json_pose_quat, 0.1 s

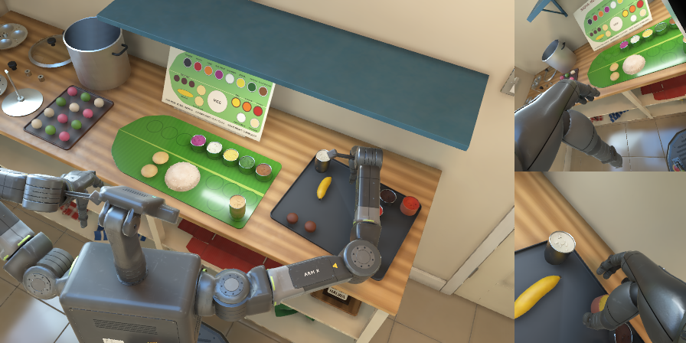R 588 -547 107, 1 0 -100, 100 -8 1, 67, tips 15 6 125, 23 88 125, 7 88 125, -10 40 66, -22 39 59. L 224 156 324, 0 0 -100, -100 0 0, 96, tips 15 12 123, 21 -106 124, 4 -106 125, -13 -107 122, -28 -104 102. Base. Camera -357 -304 1307, 60 5 -80, 11 -99 3
{"right": {"position": [0.588, -0.547, 0.107], "rotation": [0.001, 0.736, 0.677, 0.004], "gripper": 0.067, "thumb": [0.015, 0.006, 0.125], "index": [0.023, 0.088, 0.125], "middle": [0.007, 0.088, 0.125], "ring": [-0.010, 0.040, 0.066], "little": [-0.022, 0.039, 0.059]}, "left": {"position": [0.224, 0.156, 0.324], "rotation": [0.000, -0.707, 0.707, 0.001], "gripper": 0.096, "thumb": [0.015, 0.012, 0.123], "index": [0.021, -0.106, 0.124], "middle": [0.004, -0.106, 0.125], "ring": [-0.013, -0.107, 0.122], "little": [-0.028, -0.104, 0.102]}, "base": [0.000, 0.000, 0.000]}

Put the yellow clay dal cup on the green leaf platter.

{"right": {"position": [0.590, -0.594, 0.094], "rotation": [0.005, 0.756, 0.655, 0.004], "index": [0.023, 0.087, 0.125], "ring": [-0.010, 0.040, 0.065], "little": [-0.021, 0.039, 0.059]}, "left": {"position": [0.224, 0.157, 0.324], "rotation": [0.000, -0.707, 0.707, 0.000]}}
